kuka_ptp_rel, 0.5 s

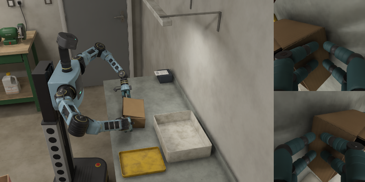R joints 97 67 -123 110 -40 36 87, 438 -142 52, 9 77 -64, -16 64 75, 7, tips 19 -14 131, 19 9 129, -19 9 129, -19 -14 131. L joints 97 69 -124 117 -48 29 98, 425 130 50, 14 -75 -64, 11 66 -75, 7, tips 19 14 131, 19 -9 129, -19 -9 129, -19 14 131. Torso joints 699. Base. Camera 522 -1576 1222, -1 85 -53, 100 0 -2

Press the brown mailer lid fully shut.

R: PTP_REL {A1 0.23, A2 -0.31, A3 0.08, A4 -0.43, A5 0.22, A6 0.87, A7 0.71}
R: GRIP(19.4)
R: SET_index({index_x 0.0, index_y 5.6, index_z 1.7})
R: SET_middle({middle_x 0.0, middle_y 5.0, middle_z 1.5})
L: PTP_REL {A1 0.12, A2 -0.31, A3 0.34, A4 -0.56, A5 0.56, A6 1.14, A7 0.30}
L: GRIP(20.1)
L: SET_index({index_x 0.0, index_y -5.8, index_z 1.3})
L: SET_middle({middle_x 0.0, middle_y -5.4, middle_z 0.8})
